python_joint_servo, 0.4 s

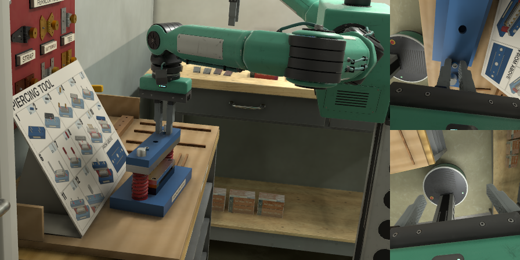R joints 120 51 -86 123 -59 101 -104, 409 -202 341, 0 1 -100, 0 -100 -1, 110. L joints 119 74 -119 112 -83 87 -59, 497 428 156, -1 0 -100, 100 -9 -1, 14. Torso joints 614. Base. Camera 253 1670 566, 13 -94 -31, -99 -16 6
right.servo_j([2.087, 0.894, -1.501, 2.153, -1.037, 1.766, -1.816])
right.gripper.move(0.110)
left.servo_j([2.074, 1.293, -2.070, 1.962, -1.446, 1.513, -1.030])
left.gripper.move(0.014)
torso.move(0.614)
base.move(0.000, 0.000, 0.000)

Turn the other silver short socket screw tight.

right.servo_j([2.087, 0.893, -1.501, 2.152, -1.035, 1.767, -1.816])
left.servo_j([2.087, 1.298, -2.081, 1.964, -1.440, 1.506, -0.213])
